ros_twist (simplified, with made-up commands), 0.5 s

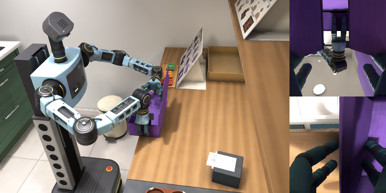R 493 -133 896, 0 0 -100, 1 100 0, 39, tips 18 -6 131, 19 49 131, -19 49 131, -19 -9 131. L 493 103 959, -2 -100 -10, 100 -2 1, 85, tips 18 52 132, 19 -50 132, -19 -53 132, -19 53 132. Base. Camera 736 -1126 1838, -18 80 -58, 98 18 -6

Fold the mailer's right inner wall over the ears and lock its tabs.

right_twist: {linear: {x: 0.000, y: -0.002, z: 0.000}, angular: {x: 0.00, y: 0.00, z: 0.00}}
right_gripper: {position: 0.020}
right_thumb: {thumb_x: 0.000, thumb_y: 0.011, thumb_z: -0.004}
right_index: {index_x: 0.000, index_y: -0.020, index_z: 0.002}
right_middle: {middle_x: 0.000, middle_y: -0.022, middle_z: 0.002}
right_ring: {ring_x: 0.000, ring_y: 0.014, ring_z: -0.006}
left_twist: {linear: {x: 0.000, y: 0.000, z: 0.000}, angular: {x: 0.00, y: 0.00, z: 0.00}}
left_gripper: {position: 0.090}
left_thumb: {thumb_x: 0.000, thumb_y: 0.000, thumb_z: 0.000}
left_index: {index_x: 0.000, index_y: 0.000, index_z: 0.000}
left_middle: {middle_x: 0.000, middle_y: 0.000, middle_z: 0.000}
left_ring: {ring_x: 0.000, ring_y: 0.000, ring_z: 0.000}
cmd_vel: {linear: {x: 0.000, y: 0.000}, angular: {z: 0.000}}
